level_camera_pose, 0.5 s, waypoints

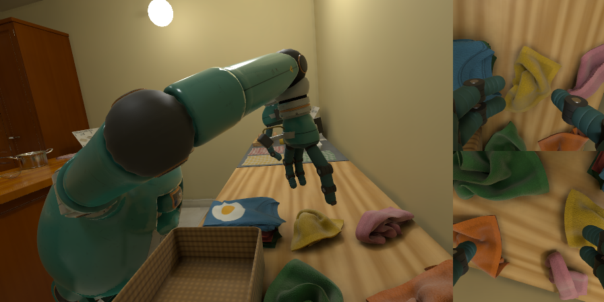R 149 182 467, 13 99 -3, -20 5 98, 105, tips 0 -61 146, 12 60 147, -12 60 147. L 164 158 707, 19 98 -4, 97 -20 -16, 45, tips 0 31 145, 12 -31 147, -12 -30 146. Base. Camera 1156, -2 18 98, 99 12 0
R537545367513599497480505598105t500500500i500500500m500500500 L541539427519598496597480484045t500500500i500500500m500500500 B500500500

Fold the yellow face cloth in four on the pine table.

R539547370511599497487504599078t500514500i500485500m500487500 L546543427515599496596484476038t500497500i500503500m500502500
